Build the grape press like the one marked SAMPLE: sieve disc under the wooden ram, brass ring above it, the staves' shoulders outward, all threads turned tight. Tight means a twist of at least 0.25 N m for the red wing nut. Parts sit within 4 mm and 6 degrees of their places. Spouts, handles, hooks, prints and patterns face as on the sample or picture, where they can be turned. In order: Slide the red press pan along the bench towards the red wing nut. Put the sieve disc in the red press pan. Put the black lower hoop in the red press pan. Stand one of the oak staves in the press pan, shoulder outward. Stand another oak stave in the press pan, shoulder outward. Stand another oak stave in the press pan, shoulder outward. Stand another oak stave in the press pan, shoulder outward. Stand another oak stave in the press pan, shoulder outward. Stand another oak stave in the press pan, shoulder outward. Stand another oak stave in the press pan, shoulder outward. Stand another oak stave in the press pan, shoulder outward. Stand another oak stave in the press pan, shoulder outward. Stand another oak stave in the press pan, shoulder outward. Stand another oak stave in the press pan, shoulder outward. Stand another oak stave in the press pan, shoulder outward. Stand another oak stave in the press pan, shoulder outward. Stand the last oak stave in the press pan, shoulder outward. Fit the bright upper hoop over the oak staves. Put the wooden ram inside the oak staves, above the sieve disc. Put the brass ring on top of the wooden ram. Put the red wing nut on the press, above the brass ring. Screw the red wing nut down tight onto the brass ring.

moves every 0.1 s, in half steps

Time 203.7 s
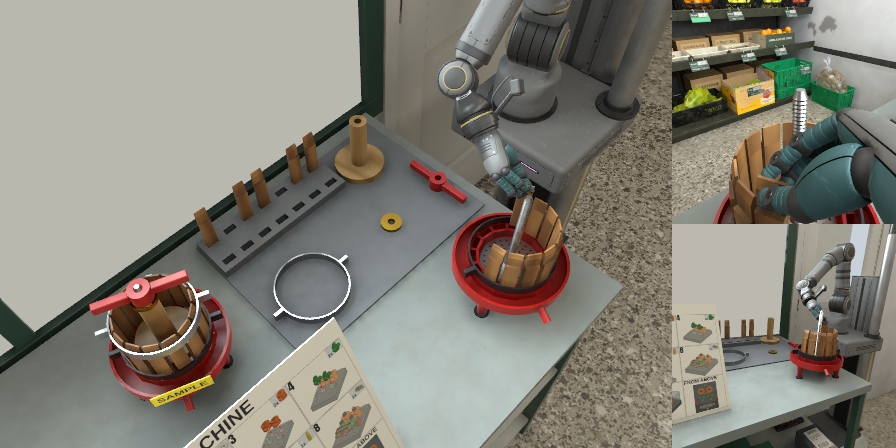C553 R568708420568569477474494404001t513532605i520546605m505545606e583631501

hold
R499502501
hold
hold
hold
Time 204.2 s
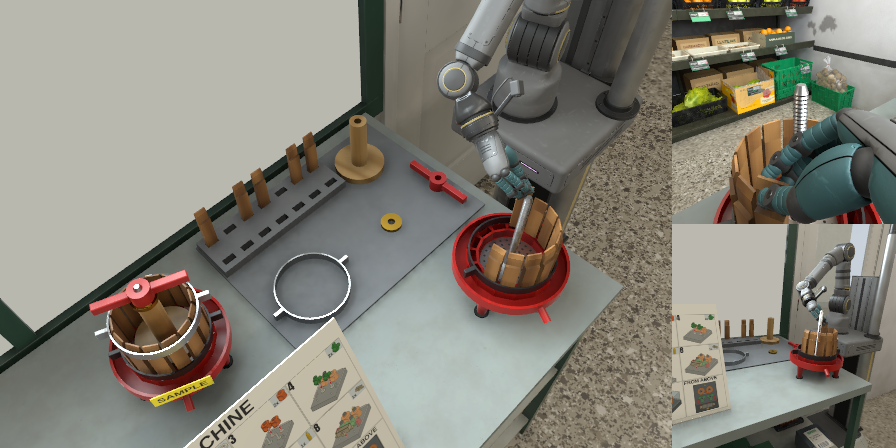C553 R568709420568569477474494404001t513532605i520546605m505545606e582631501

hold
R499502499500500503500
R499504499t499512496
R499508499
R499510501
R499512501
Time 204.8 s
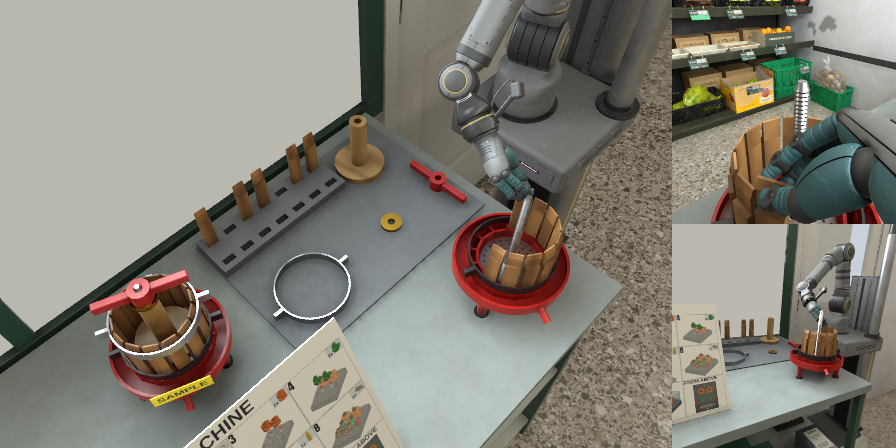C553 R568710420568570477474494404001t512532605i520546605m505545606e582631500

R499512501
R497514500
R497514500
R497514500
R499512499
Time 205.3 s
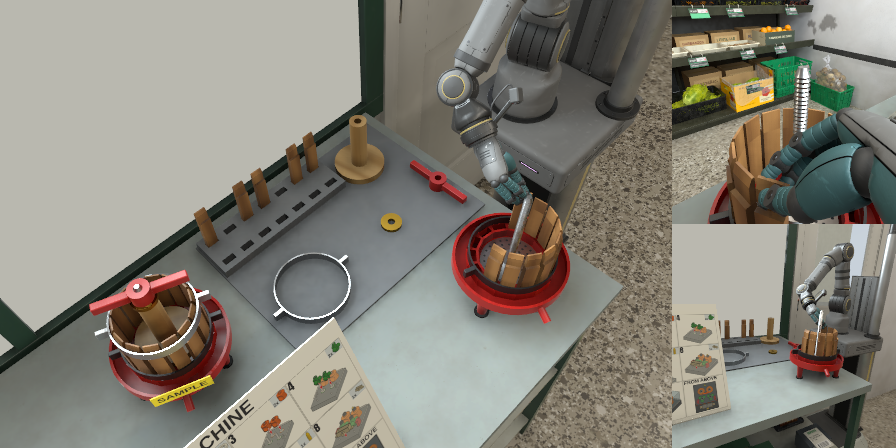C553 R568713420568570477474494404001t512532605i520546605m505545606e581632498

hold
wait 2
R499500501
hold
Rt500509497i499496499m500495498
Rt500503499i500499499m500498499
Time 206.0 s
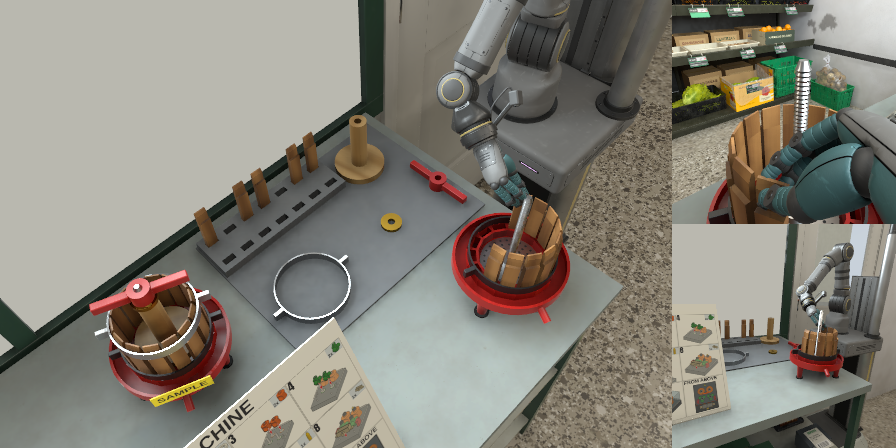C553 R568714420568570477474494404002t512532605i520546605m505546606e580632498

R497502500t500499500i500501500m500501500
Rt500499500m500501500
Rt500498500i500502500m500502500
R499502501t500498500i500503500m500502500
R500498500t500495499i500506500m500507499
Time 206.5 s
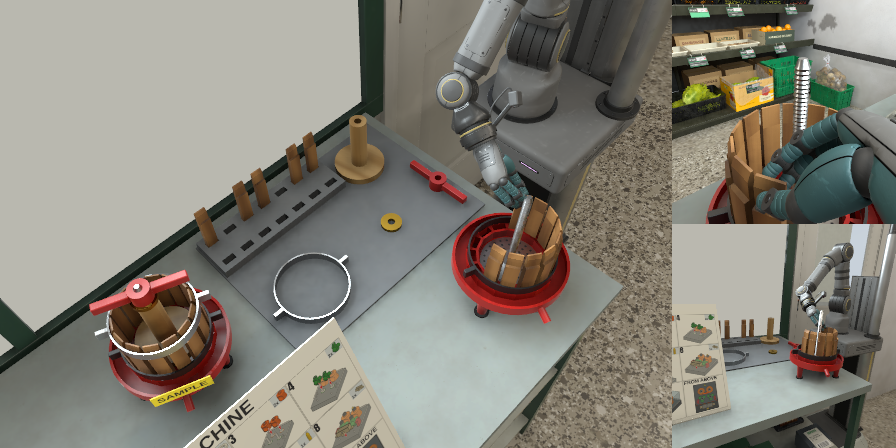C553 R568715420568570477474494404008t512529605i520549605m505548606e580632497

R500470500t500491499i500511500m500511499
R493438501500504500500t500491499m500510499
R464424509500516500500t500494500i500505500
R429432518501532499500
R390452527500548497500
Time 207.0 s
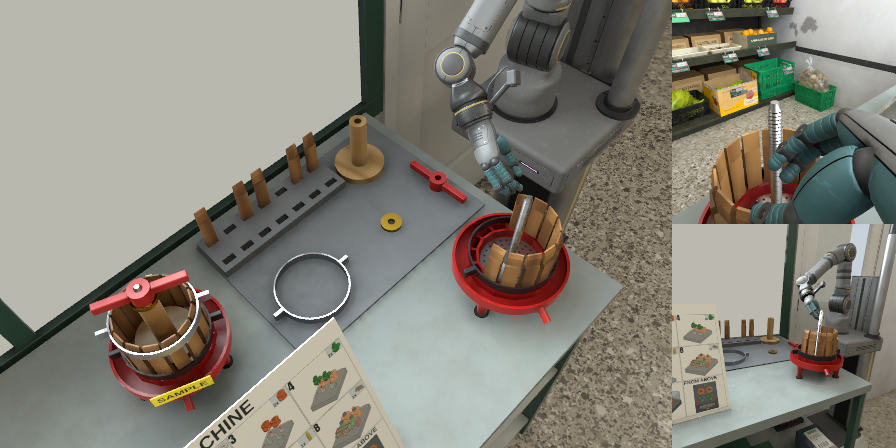C553 R561703421565570470463495407027t512519604i520559605m505559605e585631505

R365468532500560497500
R350478537500566497500
R346482538500568497500
R346484538500568497500
R346488535501570499500
